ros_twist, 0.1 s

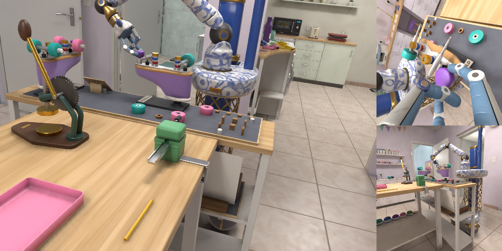R 335 -298 1018, 8 75 -65, -6 -65 -76, 41, tips 0 28 102, 27 12 148, -25 12 147. Base. Camera 1567 248 1246, -90 -22 -39, -27 96 10

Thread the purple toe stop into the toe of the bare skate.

twist: {linear: {x: 0.002, y: -0.002, z: 0.004}, angular: {x: 0.00, y: 0.00, z: -0.30}}
gripper: {position: 0.026}
thumb: {thumb_x: 0.000, thumb_y: 0.000, thumb_z: 0.000}
index: {index_x: 0.000, index_y: 0.000, index_z: 0.000}
middle: {middle_x: 0.000, middle_y: 0.000, middle_z: 0.000}
cmd_vel: {linear: {x: 0.000, y: 0.000}, angular: {z: 0.00}}
